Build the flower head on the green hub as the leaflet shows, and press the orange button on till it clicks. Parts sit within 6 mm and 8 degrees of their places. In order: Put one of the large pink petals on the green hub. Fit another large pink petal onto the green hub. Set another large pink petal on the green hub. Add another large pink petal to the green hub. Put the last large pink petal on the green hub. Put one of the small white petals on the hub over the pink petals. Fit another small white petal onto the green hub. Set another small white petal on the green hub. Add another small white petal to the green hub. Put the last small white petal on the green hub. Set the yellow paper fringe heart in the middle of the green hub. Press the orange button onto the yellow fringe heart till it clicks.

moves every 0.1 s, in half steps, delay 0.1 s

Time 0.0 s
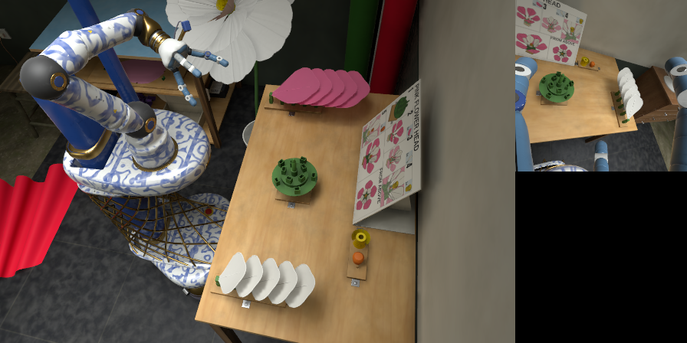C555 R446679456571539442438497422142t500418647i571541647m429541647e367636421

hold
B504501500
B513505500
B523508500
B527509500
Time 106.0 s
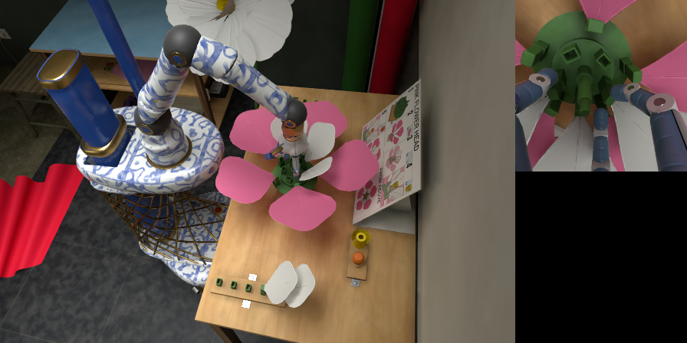C555 R504749440498599515491485598051t500440646i518510647m483510647e441638444

R491448474497506497500
R483456455497512495500
R478462440492518491500
R470468423487530484500
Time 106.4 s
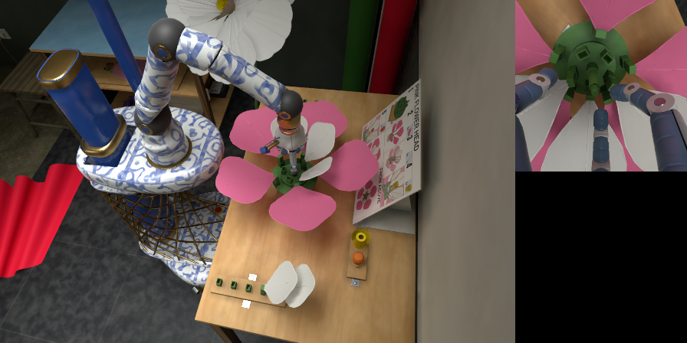C555 R501739432502599512497488599051t500440646i518510647m482510647e432634444

R465474414483540480500
R464482412482546477500
R466488416482548477500
R467492415485550480500
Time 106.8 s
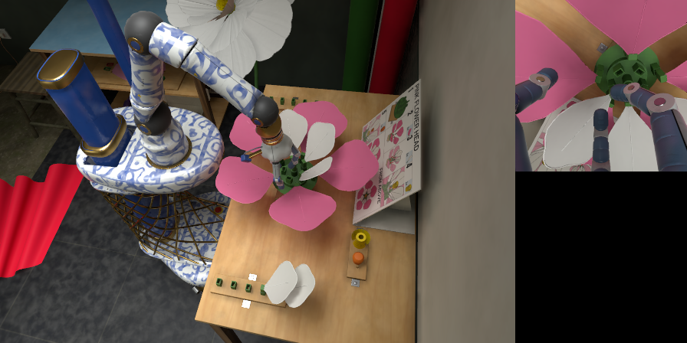C555 R494734413519598497526498596051t500440646i518510647m482510647e420629446

R467496412490552481500
R465498408494554485500
R463500404497556487500
R464506400502556491500
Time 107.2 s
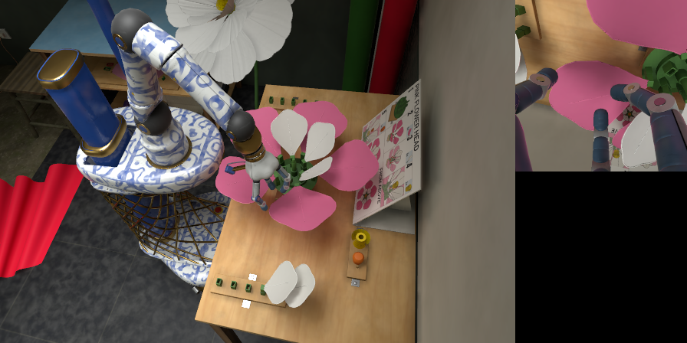C555 R487733393527595482562497578051t500440646i518510647m482510647e417629445

R464510400506556492500
R466516401509556495500
R464524402512554495500
R466538406518554497500
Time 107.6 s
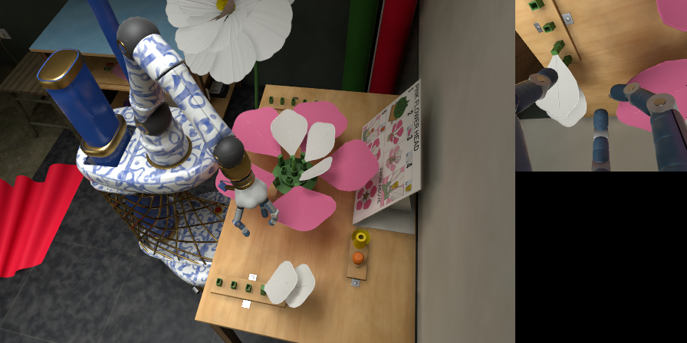C555 R479736371523595477589489545051t500440646i518510647m482510647e424632436

R469548412523554498500
R473558423523552498500
R476568433524548496500
R478582445524542496500
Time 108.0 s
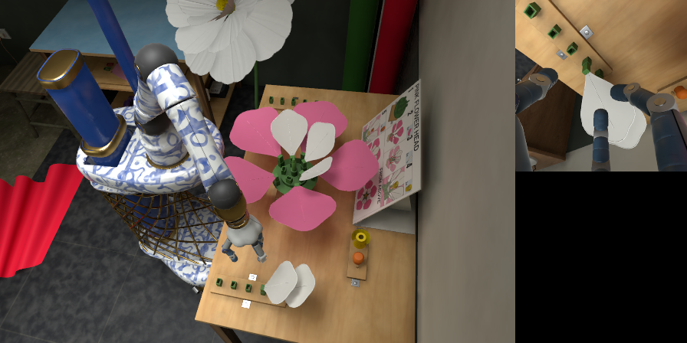C555 R473747353517598486599484505051t500440646i518510647m482510647e434642420

R483594457520536498500
R490592471513524497500e529560443
R494582485507514498500e520550457
R501560493e513534472
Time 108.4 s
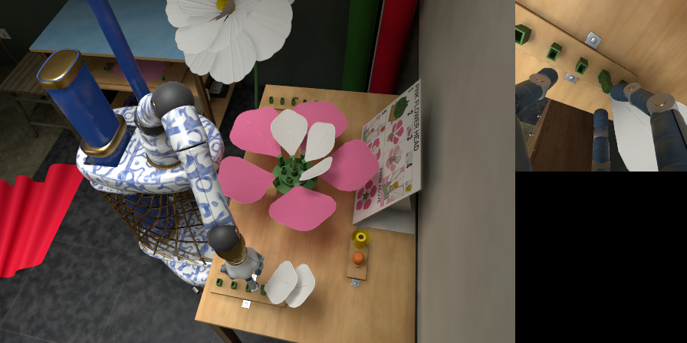C555 R470767345516599496596483479052t500440646i518510647m482510647e440656406

R508538496498502499500
R517524499
R521516497500500500500
R515508497
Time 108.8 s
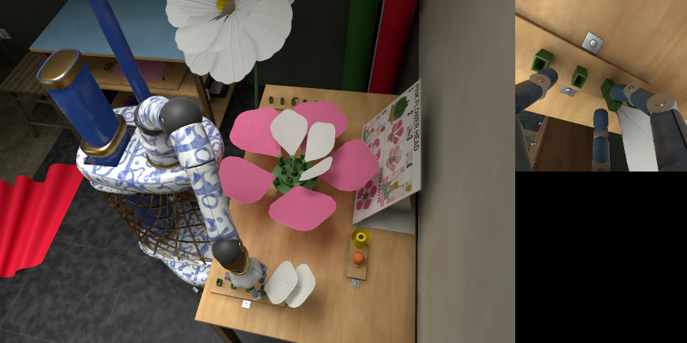C555 R472775344517599496596483477052t500440646i518510647m482510647e442660403

hold
hold
Ri494497500m505497500
hold
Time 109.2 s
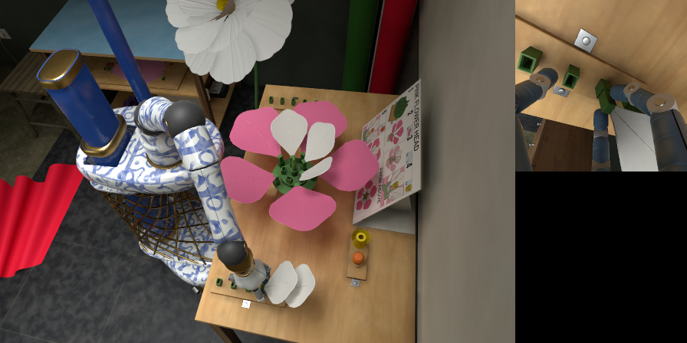C555 R474776344517599496596483477051t500440646i517510647m482510647e443661403

Rm506497500
Ri496498499m505498499
Ri494497498m507497498
Ri491496497m508497498
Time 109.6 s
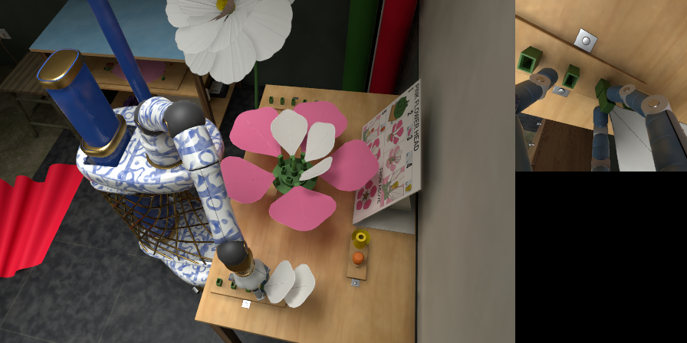C555 R474776344517599496596483477045t500440646i514507648m486507647e443661403

Ri490496496m509497497
Ri488497495m510498496
Ri488499495m512498495
Ri488500495m512499495
hold
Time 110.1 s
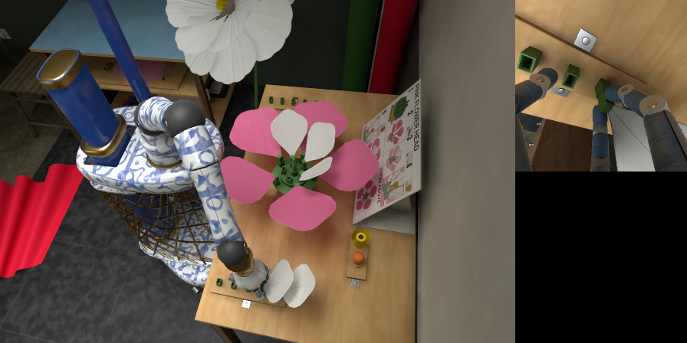C555 R474776344517599496596483477044t500440646i513506648m486506648e443661403

hold
R500484500
R500464500
R500444500
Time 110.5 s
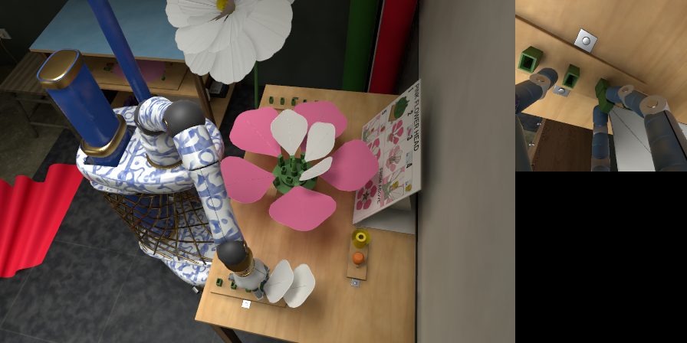C555 R474774344517599497596483477044t500440646i513507648m486507648e442659405

R502428501500498500500
R505410509499488502500
R506400521496474505500
R510404535495458506500
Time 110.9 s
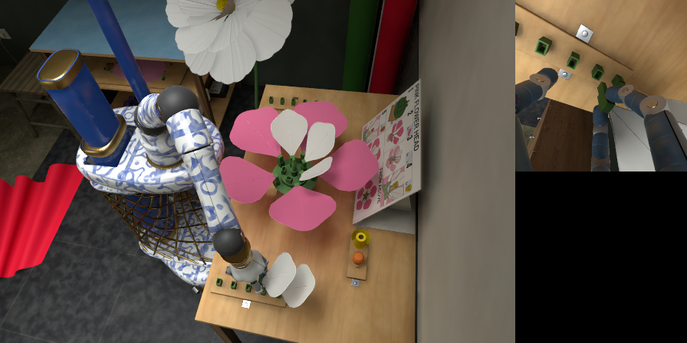C555 R474756345516599496597483484044t500440646i513507648m486507648e438649412

R512416544495448509500
R514432548495442509500
R516446550496440507500
R514456551496440507500
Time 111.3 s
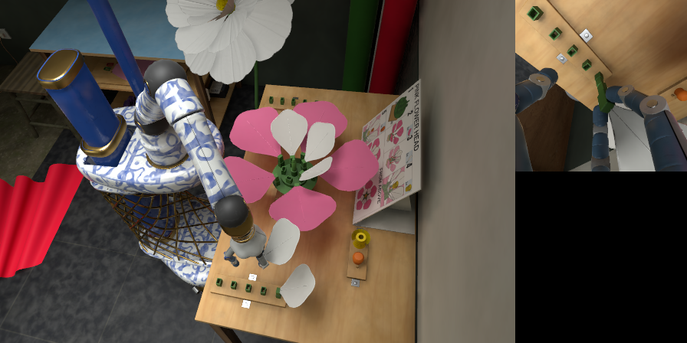C555 R477739355512599497596489524044t500440646i513507648m486507648e433641421

R515462554496440507500
R517466558498442509500
R518470559498442509500
R518474559499440507500
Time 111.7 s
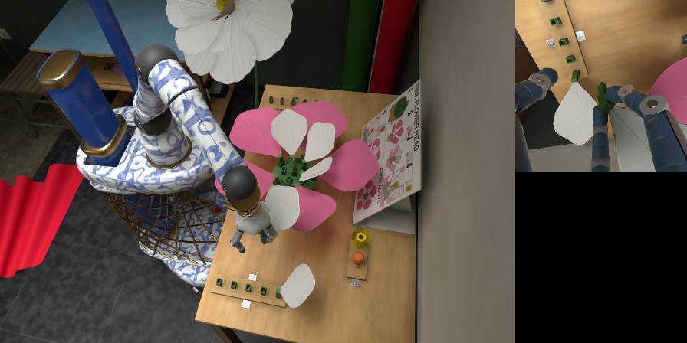C555 R480731367507600498577495564044t500440646i513507648m486507648e430637428

R517476561499440507500
R517480564499442507500
R517482564502442507500
R519484565502442507500
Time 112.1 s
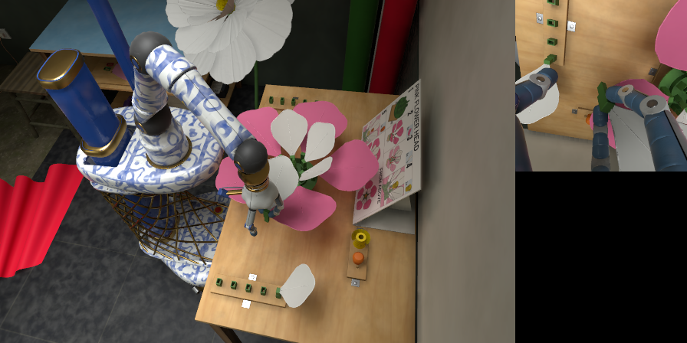C555 R483726381503600499541500591044t500440646i513507648m486507648e427634434

R519488565502442507500
R519488565502440507500
R519490565503440505500
R517494564505442507500
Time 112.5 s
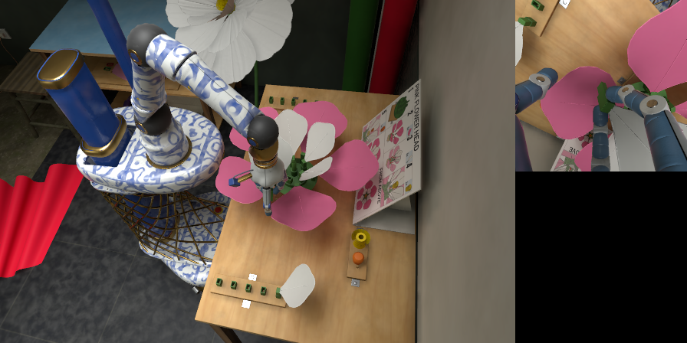C555 R487724395498600500496500600044t500440646i513507648m486507648e426632438

R517496567505442507500
R517498567506442505500
R519500565506442505500
R519506565506440505500
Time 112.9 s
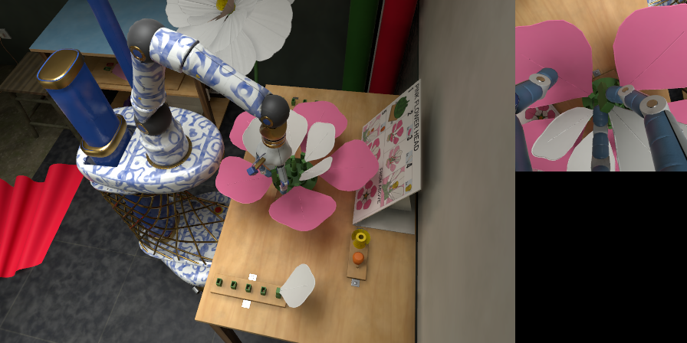C555 R490723410493600501453496588044t500440646i513507648m486507648e427632441

R519512565508440506500
R519518565509442505500
R517526564509444505500
R515540560509448505500
